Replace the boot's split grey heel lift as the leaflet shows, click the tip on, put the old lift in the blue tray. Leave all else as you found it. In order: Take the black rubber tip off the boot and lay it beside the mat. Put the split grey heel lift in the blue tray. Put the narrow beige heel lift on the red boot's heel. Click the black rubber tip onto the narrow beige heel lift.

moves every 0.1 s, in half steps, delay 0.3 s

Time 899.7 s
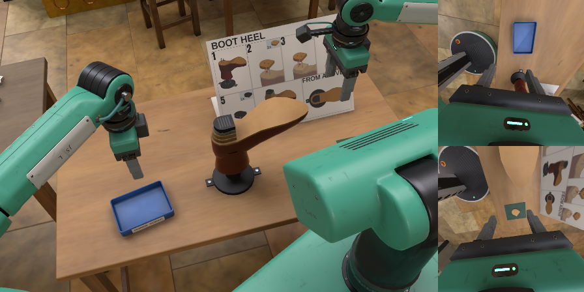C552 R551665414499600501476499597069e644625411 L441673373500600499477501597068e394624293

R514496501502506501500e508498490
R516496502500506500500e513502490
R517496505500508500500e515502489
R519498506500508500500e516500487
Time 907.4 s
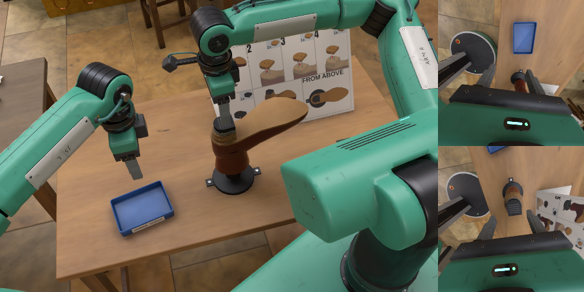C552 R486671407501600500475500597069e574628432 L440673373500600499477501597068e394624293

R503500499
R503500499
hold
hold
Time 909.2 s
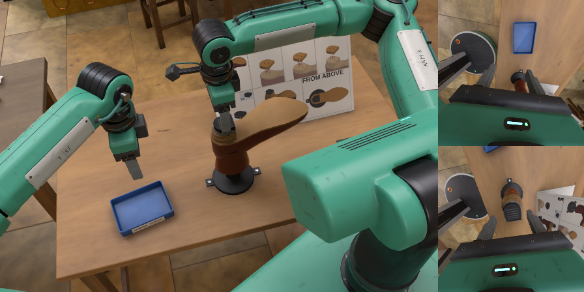C552 R487680409500600500477500597069e575632433 L440673373500600499477501597068e394624293

R501506498
hold
hold
R501498498500500500460
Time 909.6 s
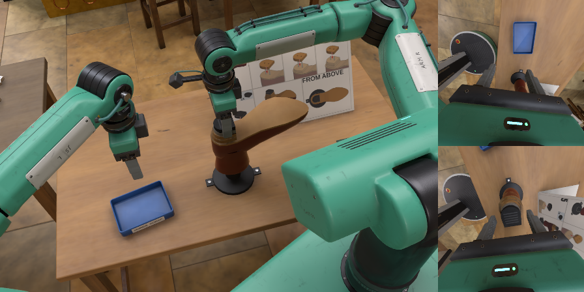C552 R487686409500600500478500597069e576635434 L440673373500600499477501597068e394624293

R501498498500500500460
R501498498500500500460
R501498498500500500490
R501498498500500500490
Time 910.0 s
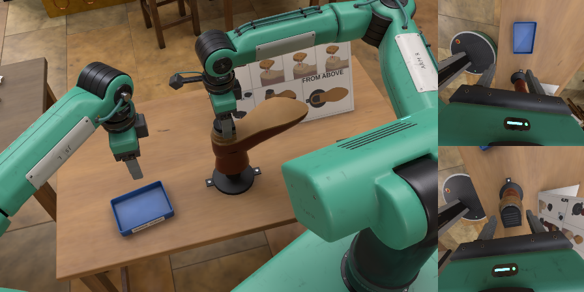C552 R487686409500600500478500597056e576635434 L440673373500600499477501597068e394624293

R501498498500500500490
L501498498
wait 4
R501490498
R501478498
R503460499e500478496
R507450503500504500500 L506498500
R526448526500520500500 L527498517
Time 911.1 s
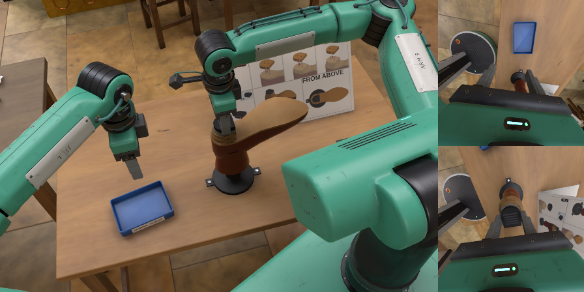C552 R487686409500600500478500597043e576635434 L440673373500600499477501597068e394624293

R548456552500538500500 L554498537
R566474572500550500500 L577500555
R572490578500554500500e576502498 L589502564e551490589
R574498579500556500500e577504496 L592502567e559490590
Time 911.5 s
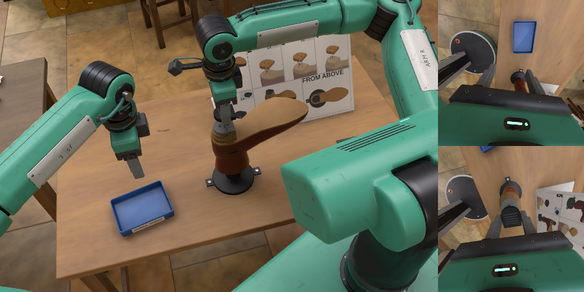C552 R489677411500600500483500599043e578630433 L442673375500600499477501597068e395624296

R572498578502558501500e571508494 L591500564501502498500e564494588
R572498578503558499500e566510492 L591500564
R572498578501558498500e558510491 L589500564
R574504575500556500500e558512489 L587502563
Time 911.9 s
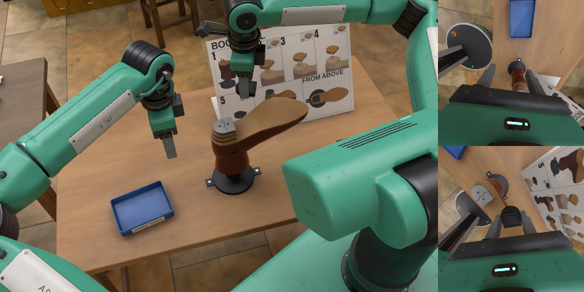C552 R501674425500600499516501599043e595630432 L457674386500600499477501597068e405622313

R575512571502556501500 L580506558
R576524563503554499500 L559518541
R575536554501552498500 L534530522
R571556537500544500500 L512528507
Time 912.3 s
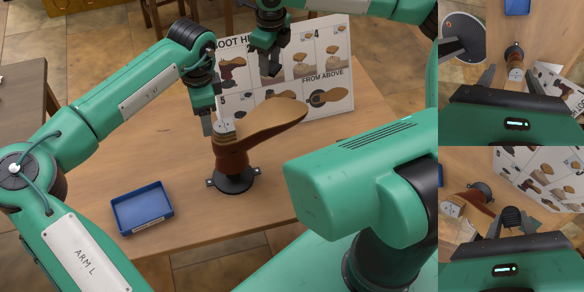C552 R517674443500600499556501583043e609632430 L476674400500600498478502597068e420621330

R568572519500534500500 L503516499
R561582499503524499500e554528478 L499506497
R552588484502516501500
R542592471500508500500
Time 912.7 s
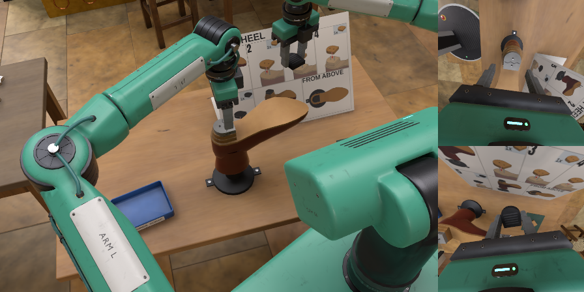C552 R535683457500600499585501552043e622638427 L487679409500600499478501597068e428624337

R536594465
R533594461
R533594461 L500500496
R532592463e523518486
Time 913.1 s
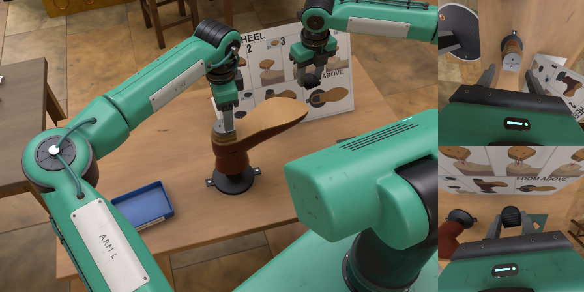C552 R546702455500600500591500541043e633645422 L487680409500600499478501597068e428625337

R526590467
R519588475
R511584483
R505566493
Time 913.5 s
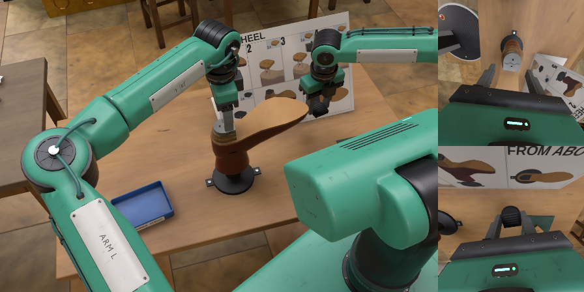C552 R553722447500600500591500541043e639650419 L487681409500600499478501597068e428625337

R501548496
R499532497
R499520497
R501510498
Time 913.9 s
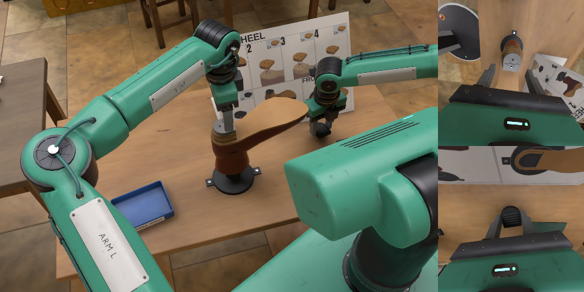C552 R556740444500600500591500541043e639654419 L487681409500600499478501597068e428625337

hold
hold
hold
hold
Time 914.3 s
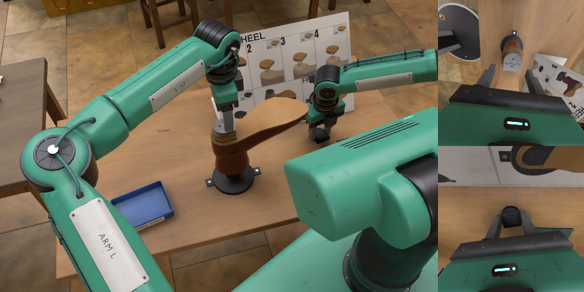C552 R556745444500600500591500541043e638656419 L487680409500600499478501597068e428625337

R501504498500500500525 L496514500500498500500
L493532501500496500500
L493538501
R497494497 L496530499
R499468497 L499520497
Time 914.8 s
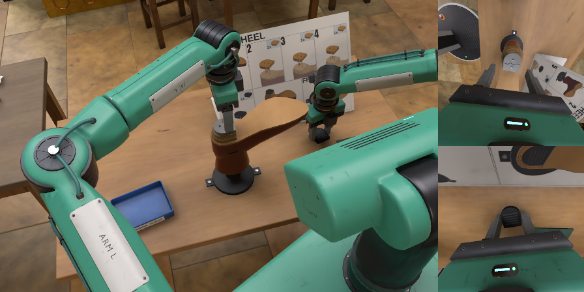C552 R556745444500600500591500541044e638656419 L487682409500600499477501597068e428625337

R501440496500494500500 L500512496500500500460
R515434489500470500500e526480484 L500504496500500500460
R526448478500442500500e532480480 L501500496500500500460
R534470475500426500500 L501498498502500501460
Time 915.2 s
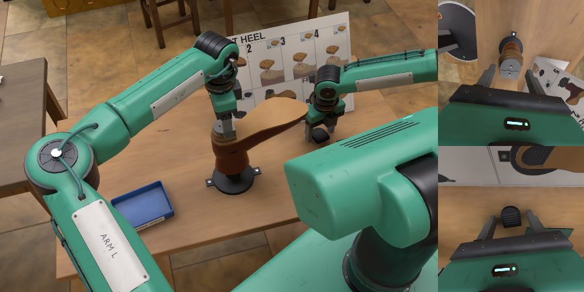C552 R556743444500600500591500541068e638655419 L486689410500600499476501597068e427629338

R536488474500418500500 L501498498500500500490
R539498473500416500500 L499498497500500500490
R539498473500416500500 L499498497500500500490
R539498473500416500500
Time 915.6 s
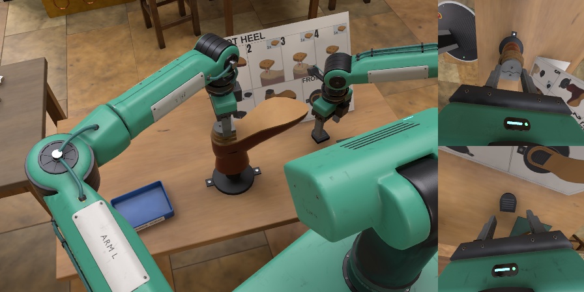C552 R559733441500600500576500565068e645652414 L486689409500600499476501597044e427629338

R537496472501414498500
R539496473501414498500
R539498473498416499500
R540498471498416499500
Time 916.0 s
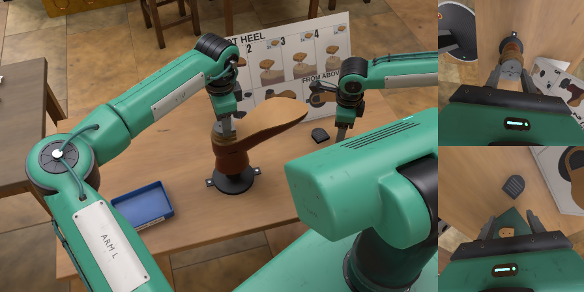C552 R569733436499600500517500598068e653652407 L486689409500600498476502597044e427630338

R537496472500416500500
R536496474500418500500
R534500475500424500500
R528504479500438500500
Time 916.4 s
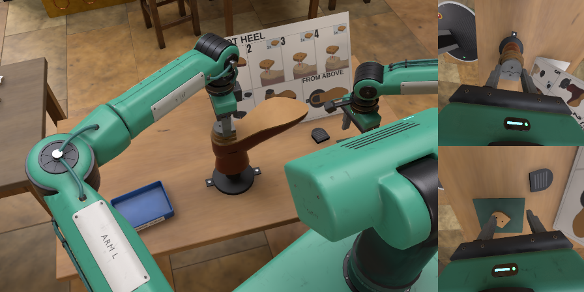C552 R577732430500600500457500590068e661652399 L486689409500600498476502597044e427630338

R519508484500456500500e512506481 Le503504503
R510510491500476500500
R501508496
R501506498
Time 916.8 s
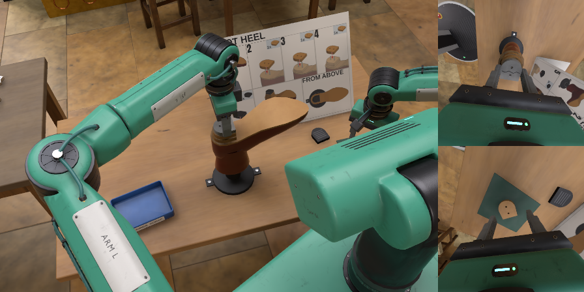C552 R584733425500600500416500555068e666652392 L486689409500600498476501597044e427630338

R499502497
R499500497500500500500
hold
R501498498
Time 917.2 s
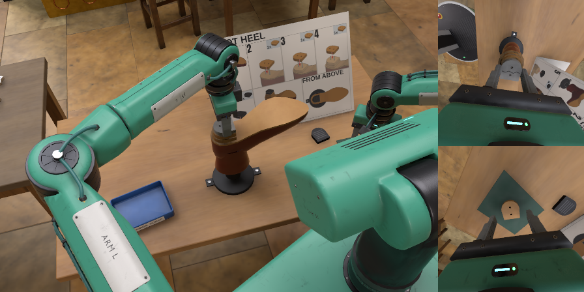C552 R585735424500600500411500545068e667652391 L486689409500600498476502597044e427630338

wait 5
R499498497 L499498497
R497498497
hold
hold
hold
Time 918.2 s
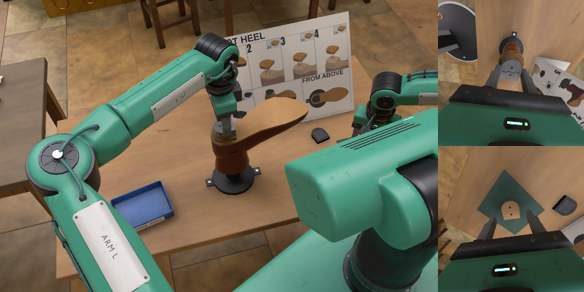C552 R585735424500600500411500545068e667652391 L486689409500600498476502597044e427630338

R500514496500502500500 L499498497
R500530494
R500534494500502500500
R499528497
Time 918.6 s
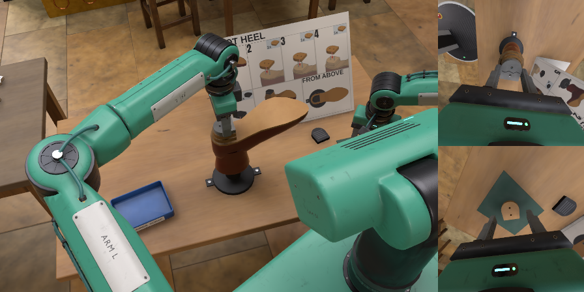C552 R585735424500600500411500546068e667652391 L486689409500600498476502597044e427630338

R501520498
R501512498
hold
hold
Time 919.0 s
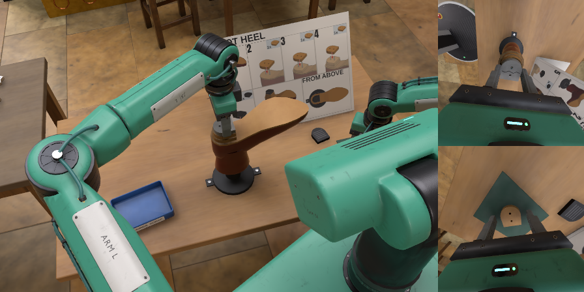C552 R585742424500600500411500547068e665652393 L486689409500600498476502597044e427630338

R499498497500500500460
R499498497500500500460
R501498498500500500460
R499498497502500501490
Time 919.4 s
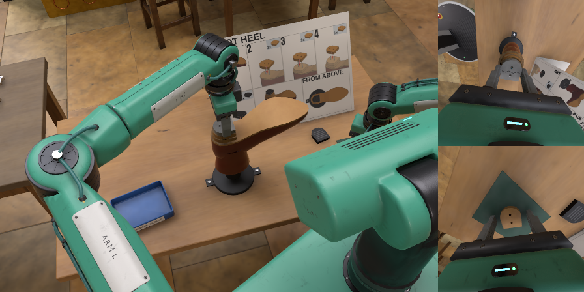C552 R585744424500600500412500547065e665653394 L486689409500600498476502597044e427630338

R499494497500500500490
R501480498501500498490
R501464498
R499462497
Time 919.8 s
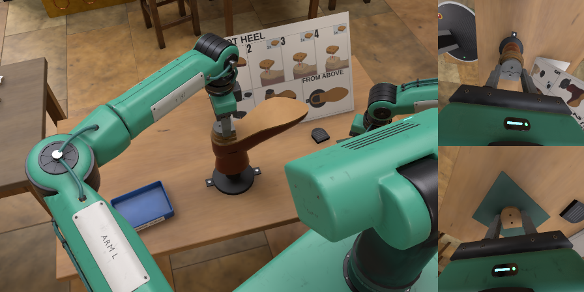C552 R585744424500600500412500547045e665653394 L486689409500600498476502597044e427630338

R499468497
R499482497
R499492497 L499498497
hold
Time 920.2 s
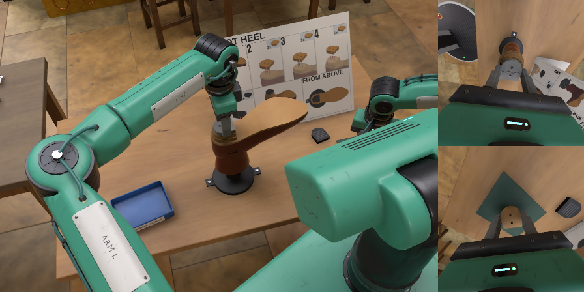C552 R585737424500600500412500547045e666652392 L486689409500600499476501597044e427630338

R501498498
R499494497500502500500 L499496497
R486470497500508500500 L499484497
R474444494500514500500 L499468497
R462422493500518500500 L495452496502502501500
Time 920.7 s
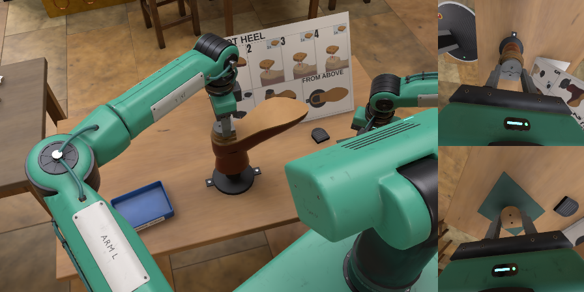C552 R585736424500600500412500547045e667652391 L486689409500600498476502597044e427630338

R456410491500522500500 L486444492502508501500
R454404492500524500500 L457456478500528500500
R454402492500524500500 L426476464500546500500
R451402489500524500500 L409506457500554500500e437514449
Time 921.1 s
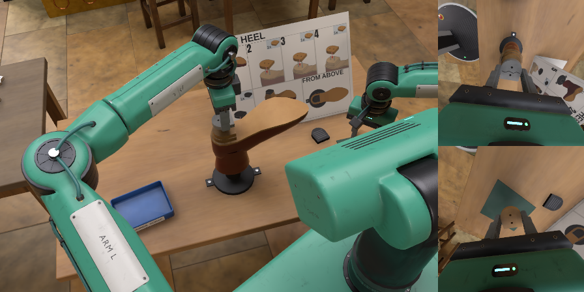C552 R579724423500600500417500556045e666652393 L485682409500600499477501597044e427627337

R449404488500526500500 L411530458500554500500e440522450
R445408491500526500500 L417548460500554500500
R441414491500524500500e441472556 L422554464500552500500
R432420488500524500500e433462559 L424560465500548500500
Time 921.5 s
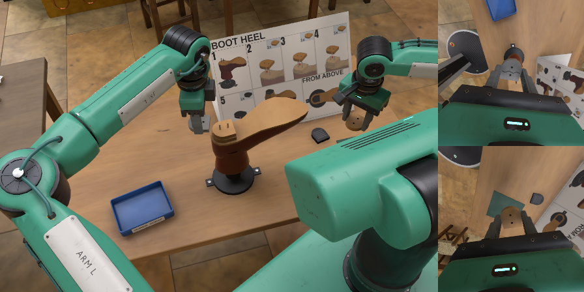C552 R569704421500600500429500570045e660651400 L470680402500600499510501600044e417626329

R422428486500524500500 L425562466500546500500
R413440485500522500500 L426566464502546501500
R408450483500520500500 L427566467502546501500
R404462481500518500500 L429568467500544500500
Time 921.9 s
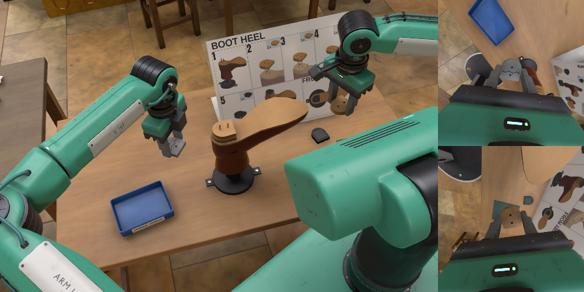C552 R556686420500600500443500582045e649645411 L454692395500600499545501589044e405634318

R400472481500518500500e393462548 L431568468499544502500
R397486483500516500500e391464540 L438568471501540503500
R397494483502514501500e392472534 L449566475502532501500
R398498481501514503500e390480527 L468558483500520500500
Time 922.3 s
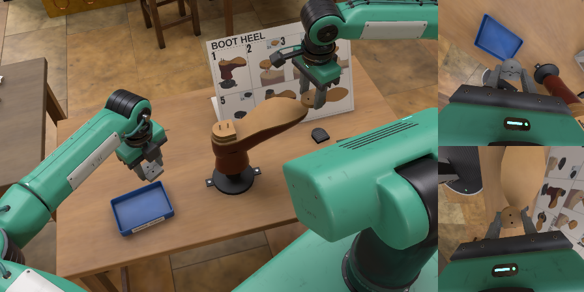C552 R536677417500600500455500589045e630637423 L438707388500600499572501569044e397643307

R395500482501512503500e390480521 L485546490500510500500
R397502483499512502500 L495528496
R397502483500512500500 L499516497
R403506483502512501500
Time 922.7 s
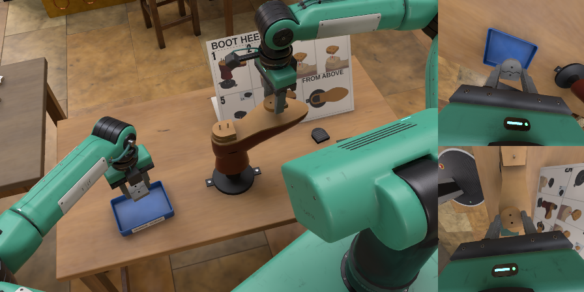C552 R514676413500600500465500594045e607631430 L429720384499600499585501553044e393650300

R413510485501510503500
R442524488501508503500
R471534493e468510500
R492528499
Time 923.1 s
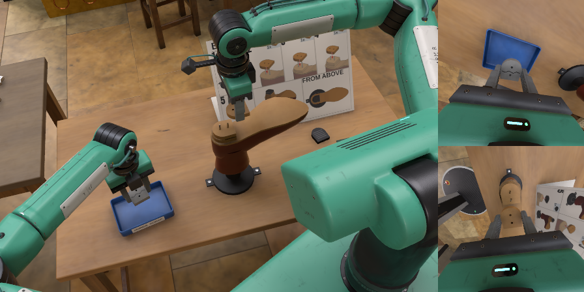C552 R493677410501600500474500596045e584628433 L429724384499600499585501553044e393652300

R500514500
R503506499
hold
hold
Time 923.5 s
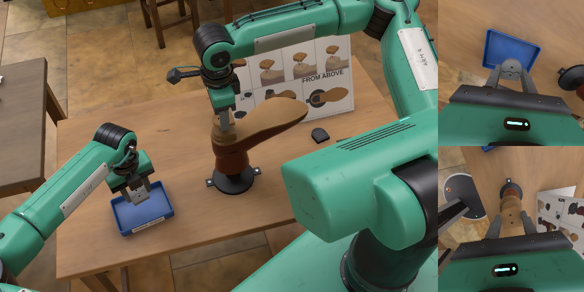C552 R486683409500600500476500597045e576629432 L429724384499600500585501553044e393652300

hold
hold
hold
R503498499 L503498499
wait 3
R501504496
R501508496
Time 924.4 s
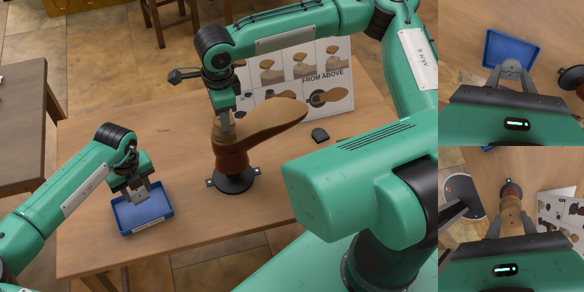C552 R487683409500600500476500597045e576630433 L429724384499600499585501553044e393652300

R501510498
R501510498
R501512498
R503514499
R503516499
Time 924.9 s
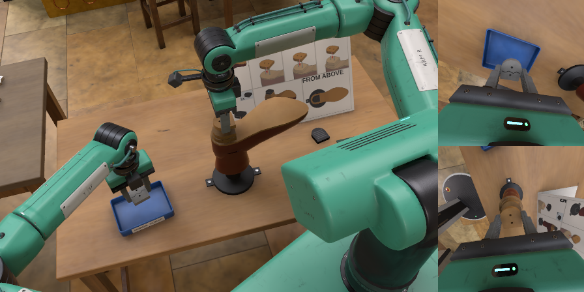C552 R487685409500600500476500597045e576631433 L429724384499600500585501553044e393652300

R503518499
R503512499
hold
hold
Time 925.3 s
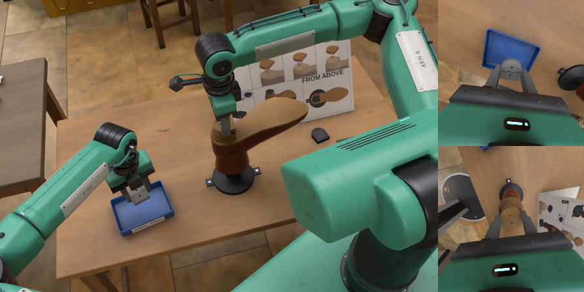C552 R487688409500600500476500597045e576632433 L429724384499600500585501553044e393652300

R503504499500500500516
hold
hold
R501496498
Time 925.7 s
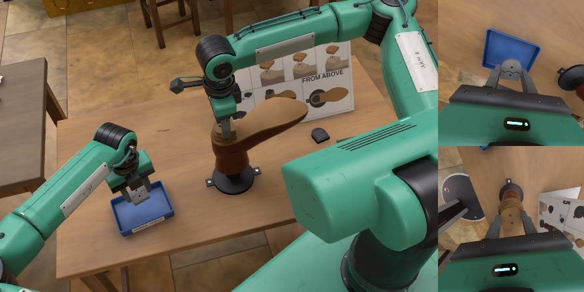C552 R487689409500600500476500597045e576633433 L429724384499600500585501553044e393652300

R501480498500500500508
R501452498
R511436511500510500500e509470495
R530440532500526500500e532470496
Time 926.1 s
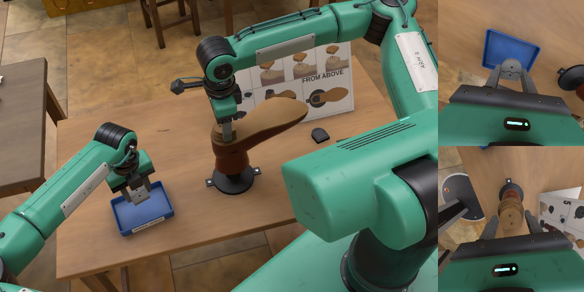C552 R487690409500600500476500597061e576633433 L429724384499600499585501553044e393652300

R552458553500540500500
R567480570500550500500
R572494578500556500500
R573498581501558498500e573506495
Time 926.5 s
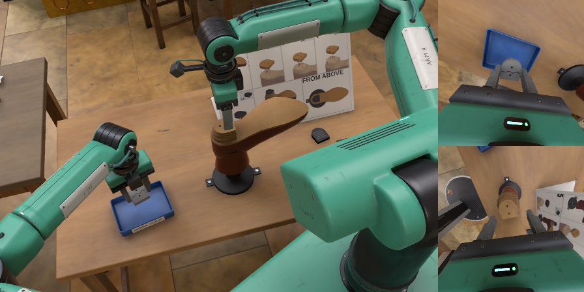C552 R489679412500600500484500599069e580628433 L429724384499600500585501553044e393652300

R574498579501558498500
R572496578502558501500
R575500577502558501500
R575504577501558498500e556510488
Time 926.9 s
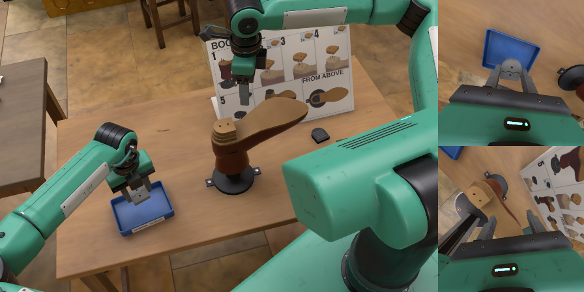C552 R504677428500600499523501597069e596629432 L429724384499600499585501553044e393652300

R577514572501556498500e555512487
R578524564502554501500e555518486
R581540550502550501500
R579558534500544500500
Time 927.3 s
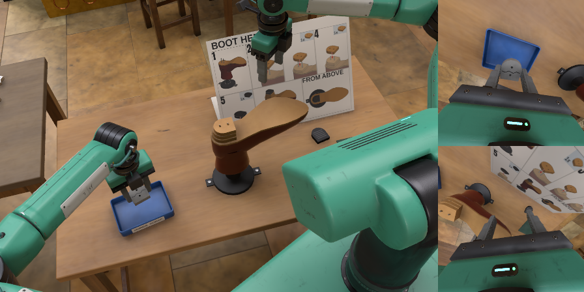C552 R519678445500600500562500579069e610631430 L429724384499600500585501553044e393652300

R570572513501532498500 L501498498
R559584493501522498500
R548590476500512500500
R542592465e540528481
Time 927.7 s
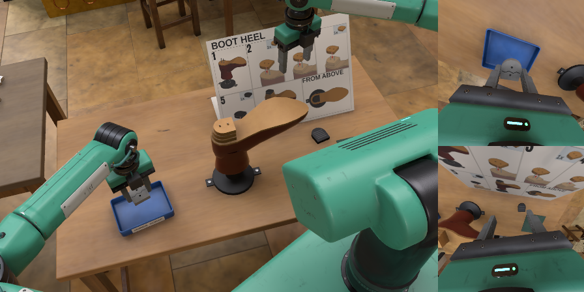C552 R536686457499600500586501551069e624637426 L429723384499600500585501553044e393652300

R538592459e535524482
R536592458e528520483
R533592460e525526486
R529586466e517524490
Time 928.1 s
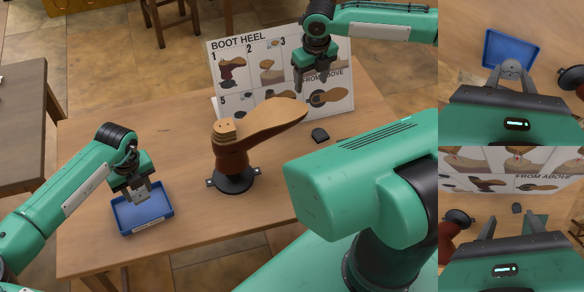C552 R546703455500600500591500541069e634644422 L429724384499600499585501553044e393652300

R521578474
R513564484
R505542493
R501522496
